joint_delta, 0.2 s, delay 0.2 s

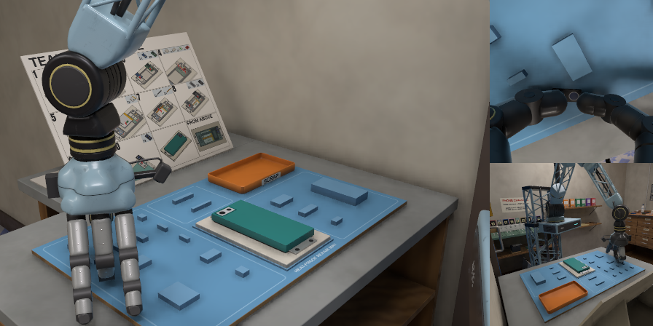R joints 30 40 22 113 -27 32 -116, 652 -133 879, 0 0 -100, -59 81 0, 9, tips 0 -17 158, 30 124 158, 0 16 160, -30 125 157. Torso joints 527. Camera 226 430 1308, 33 -87 -37, -94 -35 0

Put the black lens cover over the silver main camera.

R503495504500503506497522t500488501i500501499m500510500r500500500
